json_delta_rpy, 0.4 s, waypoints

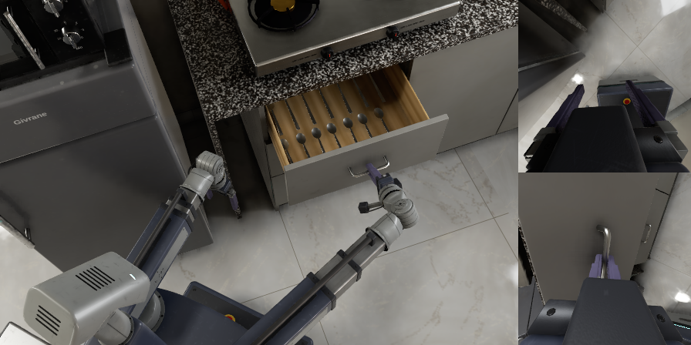R 711 -221 112, 61 61 -51, -35 -36 -86, 10. L 480 170 -6, 0 0 -100, 0 -100 0, 80. Camera -94 -434 1635, 38 29 -88, 46 -88 -9

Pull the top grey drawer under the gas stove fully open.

{"right": {"position": {"x": -92.5, "y": -88.2, "z": -1.9}, "rotation": {"roll": -0.3, "pitch": 0.5, "yaw": -0.3}, "grip": 0.00}, "left": {"position": {"x": -0.1, "y": -0.1, "z": 0.1}}}
